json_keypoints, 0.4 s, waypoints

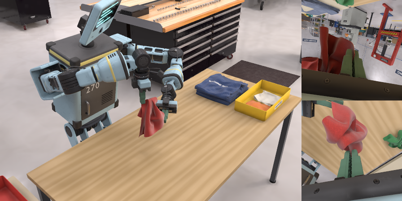R 502 -84 414, -1 -1 -100, 86 -51 0, 3. L 545 17 271, 51 -83 -21, 85 52 1, 2. Base. Camera 1349 -973 1138, -57 64 -51, 75 66 -2
{"right": {"points": [502.7, -83.4, 534.5, 492.0, -78.5, 414.5, 512.0, -90.3, 414.5]}, "left": {"points": [483.7, 117.4, 296.4, 554.5, 23.2, 271.4, 535.8, 11.7, 271.2]}, "base": [0.0, 0.0, 0.000]}

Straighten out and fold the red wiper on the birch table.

{"right": {"points": [502.7, -83.7, 534.1, 491.3, -78.3, 414.1, 512.8, -91.1, 414.1]}, "left": {"points": [504.2, 177.3, 393.6, 546.6, 91.6, 320.5, 527.8, 84.8, 320.2]}, "base": [-0.1, 0.1, 0.000]}
